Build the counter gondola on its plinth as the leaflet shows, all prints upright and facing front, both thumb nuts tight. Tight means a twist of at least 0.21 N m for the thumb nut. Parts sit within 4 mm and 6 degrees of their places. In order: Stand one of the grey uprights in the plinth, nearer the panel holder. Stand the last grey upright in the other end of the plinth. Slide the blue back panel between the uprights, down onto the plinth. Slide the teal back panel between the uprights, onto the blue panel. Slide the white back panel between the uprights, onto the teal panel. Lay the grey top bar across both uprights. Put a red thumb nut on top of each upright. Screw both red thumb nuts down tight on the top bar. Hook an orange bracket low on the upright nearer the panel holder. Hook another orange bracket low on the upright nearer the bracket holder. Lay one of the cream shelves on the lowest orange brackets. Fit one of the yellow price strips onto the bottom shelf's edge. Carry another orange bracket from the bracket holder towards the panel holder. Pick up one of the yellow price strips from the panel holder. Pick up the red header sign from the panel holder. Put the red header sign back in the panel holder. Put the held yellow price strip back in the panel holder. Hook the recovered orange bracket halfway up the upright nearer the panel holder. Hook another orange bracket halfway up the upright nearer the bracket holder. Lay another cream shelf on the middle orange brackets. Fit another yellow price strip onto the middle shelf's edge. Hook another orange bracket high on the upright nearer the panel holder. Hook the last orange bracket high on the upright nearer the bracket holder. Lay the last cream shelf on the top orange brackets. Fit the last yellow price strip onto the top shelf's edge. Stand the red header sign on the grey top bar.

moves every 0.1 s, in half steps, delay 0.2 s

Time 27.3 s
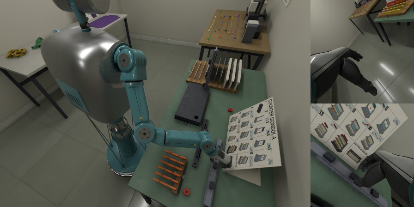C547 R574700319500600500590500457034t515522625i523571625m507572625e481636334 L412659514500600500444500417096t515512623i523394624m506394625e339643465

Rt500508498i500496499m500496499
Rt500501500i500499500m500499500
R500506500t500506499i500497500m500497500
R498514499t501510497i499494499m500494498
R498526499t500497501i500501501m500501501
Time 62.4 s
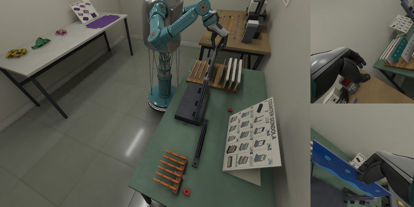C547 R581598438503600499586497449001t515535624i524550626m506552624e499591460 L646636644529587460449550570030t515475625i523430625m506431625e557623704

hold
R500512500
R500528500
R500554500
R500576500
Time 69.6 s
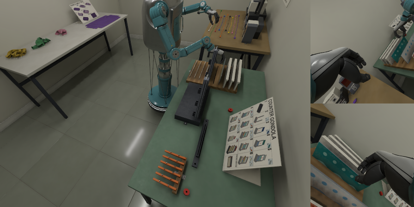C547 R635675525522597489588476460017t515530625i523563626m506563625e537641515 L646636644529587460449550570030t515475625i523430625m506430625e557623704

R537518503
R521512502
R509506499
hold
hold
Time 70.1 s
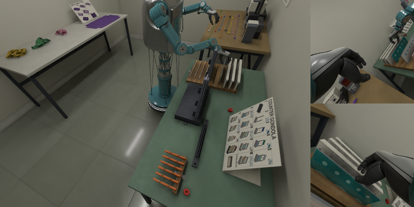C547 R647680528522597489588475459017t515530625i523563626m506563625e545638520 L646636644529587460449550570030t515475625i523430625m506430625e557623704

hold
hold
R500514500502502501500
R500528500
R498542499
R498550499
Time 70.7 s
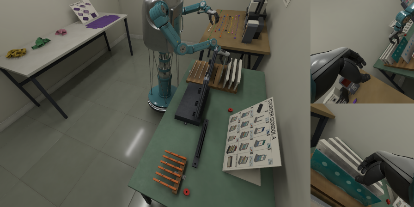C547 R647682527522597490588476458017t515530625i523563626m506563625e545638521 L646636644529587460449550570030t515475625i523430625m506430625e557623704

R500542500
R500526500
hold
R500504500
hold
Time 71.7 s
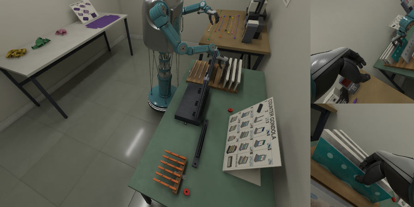C547 R647692527522597490588476458010t515534625i524559626m506560626e545638523 L646636644529587460449550570030t515475625i523430625m506430625e557623704

Rt500506500i500494500m500494500
Rt500506500i500494500m500495500
Rt500504499i500497499m500499499
Rt500508497i499496498m500498498
Rt501511496i498494497m500497498
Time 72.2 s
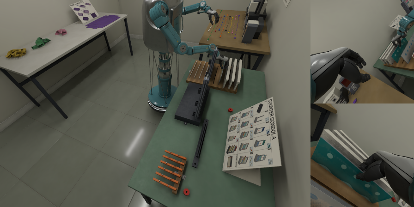C547 R647691527522597490588476458002t515538626i524555627m506555626e545638523 L646636644529587460449550570030t515475625i523430625m506431625e557623704

Ri499496498
Ri500498498m500498499
R501496498503500503500i500498498
R503492499503500508500
R505484498506500513500
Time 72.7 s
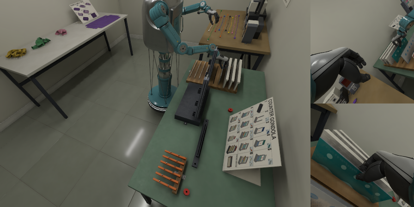C547 R647691527521597491588478458001t515536625i524553626m506553625e545638523 L646636644529587460449550570030t515475625i523430625m506431625e557623704

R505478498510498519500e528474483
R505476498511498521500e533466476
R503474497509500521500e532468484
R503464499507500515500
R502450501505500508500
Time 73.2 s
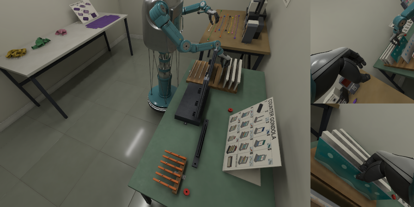C547 R647687527504600498590495457001t515537625i524552626m506553625e552631520 L646636644529587460449550570030t515475625i523430625m506430625e557623704

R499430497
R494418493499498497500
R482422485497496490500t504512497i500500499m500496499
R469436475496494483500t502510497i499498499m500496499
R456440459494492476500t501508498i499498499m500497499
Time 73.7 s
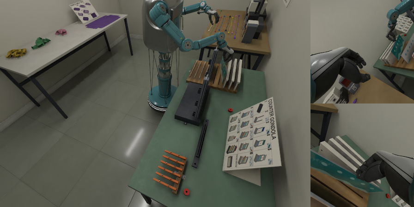C547 R646669525504600499591496459000t515542624i523549625m506553624e552630514 L646636644529587460449550570030t515475625i523430625m506430625e557623704

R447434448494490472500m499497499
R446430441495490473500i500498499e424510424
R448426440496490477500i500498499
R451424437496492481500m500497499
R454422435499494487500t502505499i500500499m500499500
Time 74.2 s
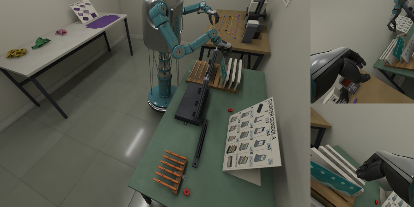C547 R634650512527596496590473467000t514542624i523548625m506552625e534634496 L646636644529587459449550570030t515475625i523430625m506431625e557623704

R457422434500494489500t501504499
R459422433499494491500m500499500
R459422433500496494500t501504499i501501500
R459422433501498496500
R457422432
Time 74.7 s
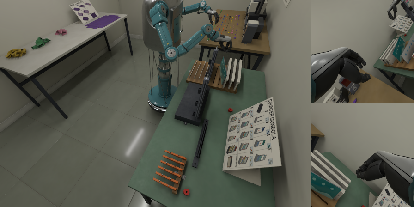C547 R623629494537593497589463472000t514542625i523548625m506552625e521627481 L646636644529587460449550570030t515475625i523430625m506431625e557623704

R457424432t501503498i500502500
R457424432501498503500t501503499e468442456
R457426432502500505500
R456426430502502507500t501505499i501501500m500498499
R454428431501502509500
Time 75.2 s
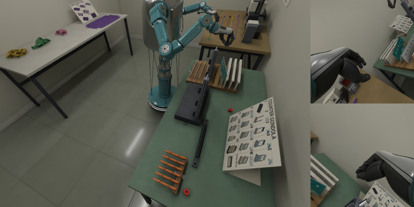C547 R611608476537593498589465472000t514541625i523548625m506551625e513613469 L646636644529587460449550570030t515475625i523430625m506431625e557623704

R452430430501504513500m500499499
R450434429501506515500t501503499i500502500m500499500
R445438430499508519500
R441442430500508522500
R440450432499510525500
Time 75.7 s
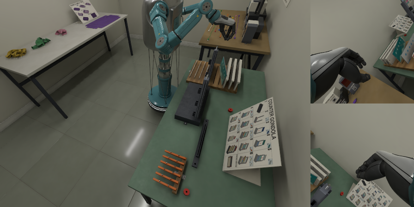C547 R598590457525597497592476468000t514541625i524548625m506551625e510598462 L646636644529587460449550570030t515475625i523430625m506431625e557623704

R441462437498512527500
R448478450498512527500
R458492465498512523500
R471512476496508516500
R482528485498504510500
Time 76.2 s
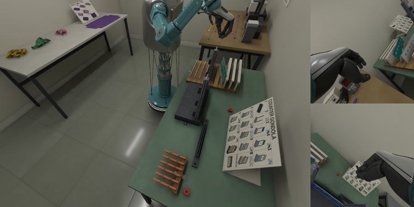C547 R583582442502600495591496459000t514541625i523548625m506551625e511587460 L646636644529587460449550570030t515475625i523430625m506431625e557623704

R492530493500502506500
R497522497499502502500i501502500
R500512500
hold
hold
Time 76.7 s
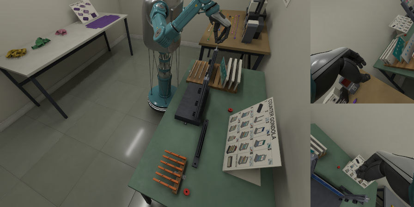C547 R580588439497600494590500457000t514541625i524548625m506551625e507588460 L646636644529587460449550570030t515475625i523430625m506430625e557623704

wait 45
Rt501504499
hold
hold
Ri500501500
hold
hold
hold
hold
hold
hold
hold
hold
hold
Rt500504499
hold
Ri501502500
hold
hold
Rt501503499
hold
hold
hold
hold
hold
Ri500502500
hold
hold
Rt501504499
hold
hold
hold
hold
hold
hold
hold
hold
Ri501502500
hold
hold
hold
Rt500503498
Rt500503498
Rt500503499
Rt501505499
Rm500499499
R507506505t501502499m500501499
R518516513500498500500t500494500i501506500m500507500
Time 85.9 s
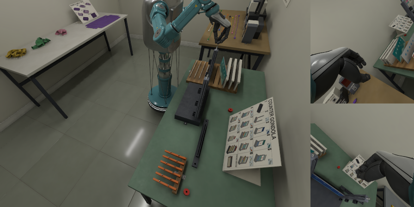C547 R580588440497600494590500457000t514541624i524548625m506551625e508588460 L646636644529587460449550570030t515475625i523430625m506430625e557623704

R538532525502496501500t500489500i501516501m500510500
R554546538502496501500t500489500i502514501m500510501
R565558548502494501500t501493500i500511500
R569562554502494501500m500503500
R569564561504494501500i498501499
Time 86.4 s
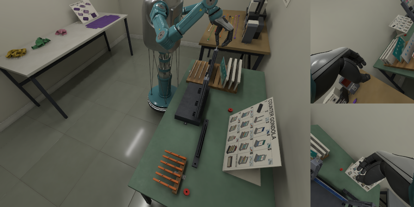C547 R591597448497600495592501460017t514531624i525563626m506562626e514593462 L646636644529587460449550570030t515475625i523430625m506431625e557623704

R568564564i499500500
R567564566502496501500
R564564567503494499500
R562564568503494499500
R559562570502494501500
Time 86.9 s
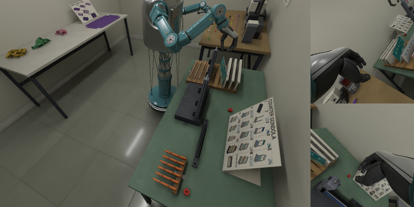C547 R610616467496600498594503465019t515530624i524564625m506563625e526603468 L646636644529587460449550570030t515475625i523430625m506431625e557623704

R558564571502494501500
R556564571
R554564572501496498500
R553566574503494499500
R551568575
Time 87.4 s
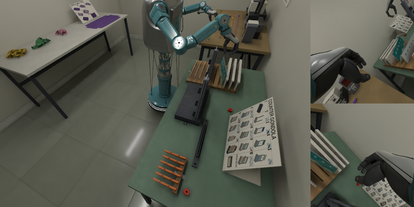C547 R625633486495600499595504470019t515530624i524564625m506563625e538611477 L646636644529587460449550570030t515475625i523430625m506430625e557623704

R549568574501496498500
R549568574501496498500
R547570574503496499500
R545572573503496499500
R541574571501496498500
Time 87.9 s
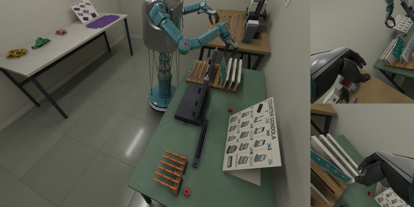C547 R637650505495600500596505473019t515530624i524564625m506563625e548619491 L646636644529587460449550570030t515475625i523430625m506431625e557623704

R536574567500496500500e528514551
R533572560500496500500
R529564547
R521554536501498498500
R512536524
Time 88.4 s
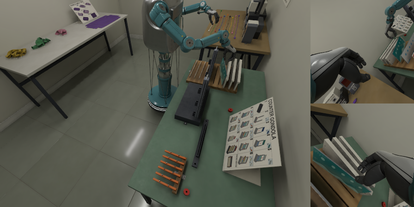C547 R647671523495600501597505476019t515530624i524564625m506563625e555622505 L646636644529587460449550570030t515475625i523430625m506430625e557623704

R508522514
R504512506
hold
hold
hold
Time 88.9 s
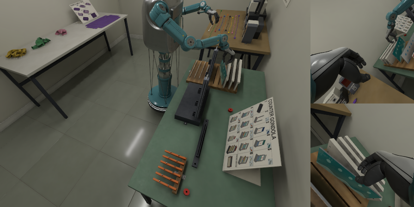C547 R648675525496600501597504477019t515530624i524564625m506563625e556623510 L646636644529587460449550570030t515475625i523430625m506430625e557623704

hold
R500512500502500501500
R500526500
R500542500
R501550498
R500540500
R500524500
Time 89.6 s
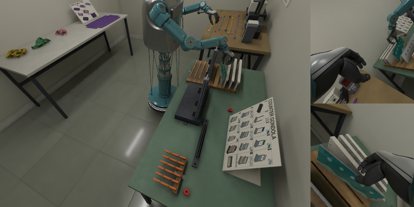C547 R648682525495600502597505477019t515530624i524564625m506563625e556625512 L646636644529587460449550570030t515475625i523430625m506430625e557623704

R500512500
hold
hold
hold
Rt500505500i500495500m500495500
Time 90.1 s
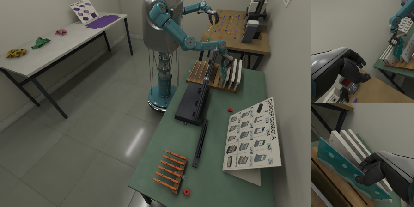C547 R648686525495600502597505477018t515530624i524563625m506563625e556625513 L646636644529587460449550570030t515475625i523430625m506430625e557623704

hold
Ri500494500m500495500
Rt500504500i500494500m500495500
Rt500504500i500494500m500495500
Rt500504500i500494500m500495500
Rt500504500i500495500m500495500
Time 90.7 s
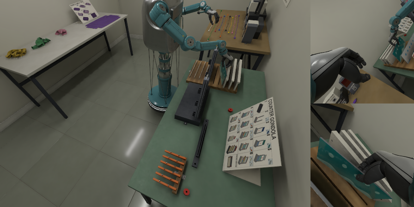C547 R648686525495600502597505477004t515536624i524555626m506555625e556625513 L646636644529587460449550570030t515475625i523430625m506430625e557623704

Rt500503499i499498499m500499499
Rt501508497i499497498m500498498
Rt501509497i499497498
Rt501512497i500496498m500496499
Rt501511497
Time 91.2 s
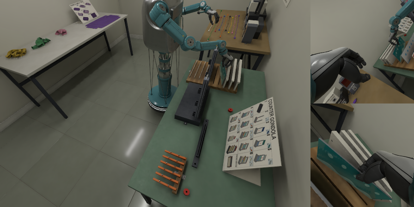C547 R648686525495600502597505477001t515536625i524551626m506553625e556625513 L646636644529587460449550570030t515475625i523430625m506430625e557623704

R500494500
R500482500
R500462500
R500438500
R500416496
R499402491499500502500e507472466
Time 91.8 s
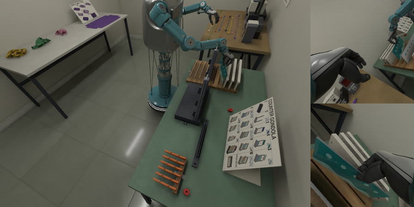C547 R648679525496600502597505477001t515536625i524551626m507552625e556624511 L646636644529587460449550570030t515475625i523430625m506430625e557623704

R491400477e505468459
R483402461
R476408446499500502500
R470412439499502502500
R467416436
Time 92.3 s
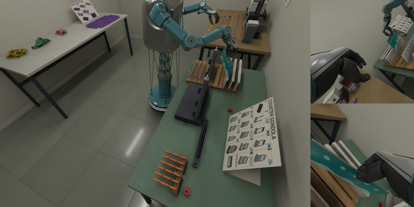C547 R644651516495600501597505476000t514536625i524550625m507553626e555618500 L646636644529587460449550570030t515475625i523430625m506430625e557623704

R463420434498504499500
R457422432498504499500t503511497i499499499
R455424434498504499500
R452424435500504500500
R450426434500504500500
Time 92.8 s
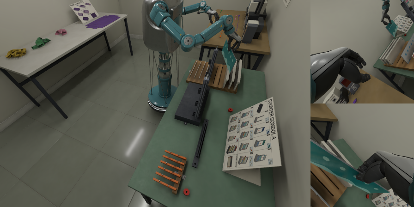C547 R635632500496600500596504473001t514536625i524550626m507553626e549611486 L646636644529587460449550570030t515475625i523430625m506430625e557623704

R448428433498504499500
R446428434498506499500e463466456
R446430434499506497500
R444432434501506498500
R441434435500506500500
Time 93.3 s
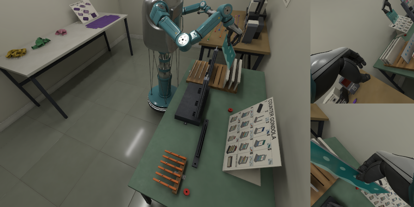C547 R621613482498600499595501469001t514536625i523550626m507553626e540604475 L646636644529587460449550570030t515475625i523430625m506431625e557623704

R439436434498506499500
R439436434499506497500
R438438433499504497500
R438440433499506497500t504512496i500499499
R435440435498506499500e450458474
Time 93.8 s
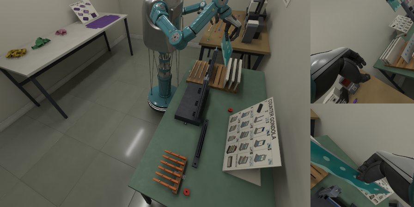C547 R605596464500600498593499464001t514536625i523550626m507553626e529596466 L646636644529587460449550570030t515475625i523430625m506430625e557623704

R434444436498506499500e445450475
R432448436498506499500e445462481
R437456440498506499500
R446466450497504501500
R457482462497504503500
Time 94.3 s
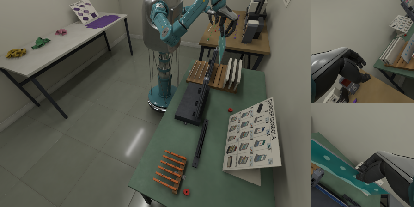C547 R588582446502600497591497459001t515536625i524550626m507553626e516586461 L646636644529587460449550570030t515475625i523430625m506430625e557623704

R467498475495502507500
R478516485
R489534494499500504500
R496538499
R500530500
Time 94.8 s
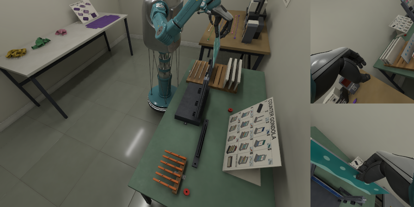C547 R581583440498600494591499458001t515536625i524550626m507553626e509585460 L646636644529587460449550570030t515475625i523430625m506430625e557623704

R500516500m499495497
hold
R500502500
hold
hold
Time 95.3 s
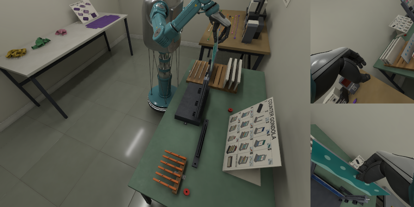C547 R580587440498600494591500458000t515536625i524550626m506553625e507587460 L646636644529587460449550570030t515475625i523430625m506430625e557623704

hold
R502500501498504499500
R504500501497508501500
R504502500497510501500
R504502500496512500500
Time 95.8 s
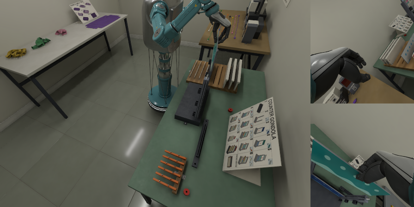C547 R581588440497600493589499455000t515536625i524550626m506553625e507587460 L646636644529587460449550570030t515475625i523430625m506430625e557623704

R504510500496510500500
R504518501497508501500
R502522501500504500500i500499499m500496498
R500522500
R500524500503500499500
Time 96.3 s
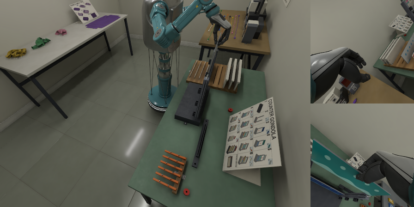C547 R582592439496600491586498449000t515536625i524550626m506553625e507589460 L646636644529587460449550570030t515475625i523430625m506431625e557623704

R500522500503500497500
R499518497506500496500
R496514494508500497500
R495512492507500498500
R497510492505500498500
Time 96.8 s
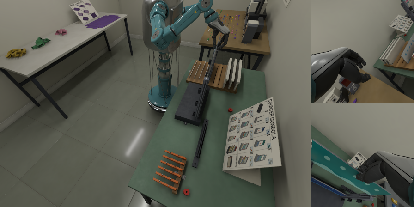C547 R581597439499600495586499449000t515536625i524550626m506553625e503591460 L646636644529587460449550570030t515475625i523430625m506431625e557623704

hold
hold
hold
R500510500
R498524499
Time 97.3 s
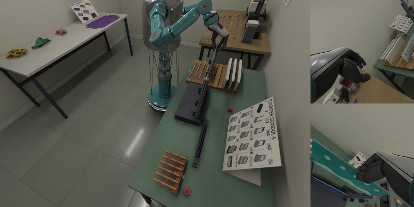C547 R581598438500600498586499449000t515536625i524550626m506553625e502591460 L646636644529587460449550570030t515475625i523430625m506430625e557623704

R498548499
R500568500
R500582500
R500588500
R500590500e467512507
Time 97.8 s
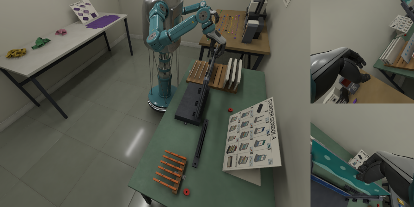C547 R581612438499600498586499449000t515536625i524551626m506553625e495595461 L646636644529587460449550570030t515475625i523430625m506430625e557623704

R498590499
R498592499
R499590502
R499582502
R500572500
